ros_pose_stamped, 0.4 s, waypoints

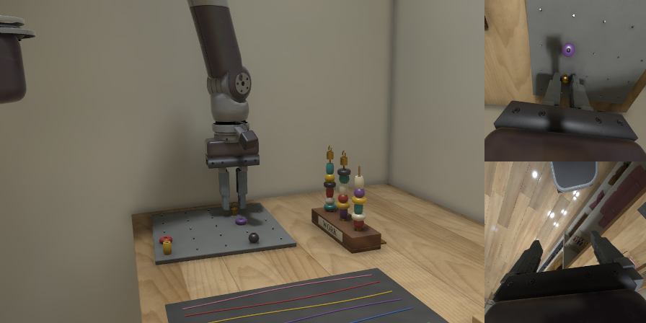R 325 -126 221, 0 0 -100, 0 100 0, 94. L 167 574 34, 0 -1 -100, -77 -64 1, 21. Base. Camera 590 -124 291, -49 85 -21, 87 49 -4
right_pose: {position: {x: 0.3255, y: -0.1263, z: 0.2211}, orientation: {x: 0.000, y: -1.000, z: 0.000, w: 0.001}}
right_gripper: {position: 0.0940}
left_pose: {position: {x: 0.1671, y: 0.5745, z: 0.0340}, orientation: {x: 0.905, y: -0.425, z: 0.001, w: 0.007}}
left_gripper: {position: 0.0209}
base: {forward: 0.0000, left: 0.0000, turn_left: 0.000}

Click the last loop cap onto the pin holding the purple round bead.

right_pose: {position: {x: 0.3257, y: -0.1259, z: 0.2211}, orientation: {x: 0.000, y: -1.000, z: 0.001, w: 0.001}}
left_pose: {position: {x: 0.1673, y: 0.5752, z: 0.0208}, orientation: {x: 0.905, y: -0.425, z: 0.001, w: 0.005}}
